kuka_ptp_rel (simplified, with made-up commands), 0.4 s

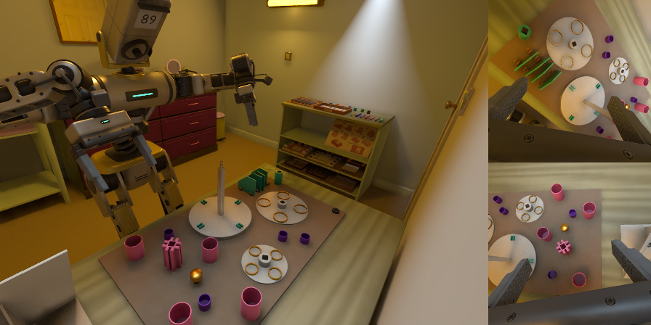R joints 89 70 -67 128 78 -84 -133, 440 -249 289, 57 10 -82, 18 -98 0, 110. L joints 99 67 -75 125 87 -87 -89, 422 230 289, 44 -12 -89, 45 -83 33, 110. Torso joints 390. Base. Camera 883 -454 547, -52 72 -46, 79 61 6

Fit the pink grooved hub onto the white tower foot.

R: PTP_REL {A1 0.37, A2 -0.17, A3 0.20, A4 -0.25, A5 0.40, A6 -0.39, A7 -0.13}
L: PTP_REL {A1 -4.47, A2 1.77, A3 4.14, A4 1.22, A5 -4.59, A6 1.56, A7 -22.53}
SET_torso({t1 -3.0})
